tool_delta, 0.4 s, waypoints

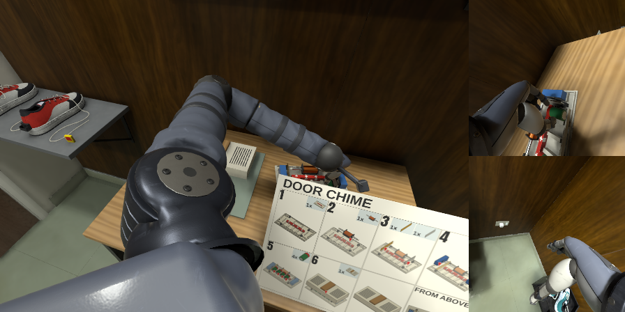R 623 209 -84, 0 100 0, 93 0 36, 96, tips 15 -12 123, 21 106 124, 4 106 125, -13 107 122, -28 104 102. L 317 575 472, 0 99 16, -78 10 -62, 15, tips 16 -26 124, 15 -68 125, 7 -43 72, -10 -41 63, -22 -39 56. Head 69 45. Camera 1410, 0 71 71, 100 0 0

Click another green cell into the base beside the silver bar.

R500500500 L501500498484507416501t500500500i500500500m499500502r500500503l501500504 E500500
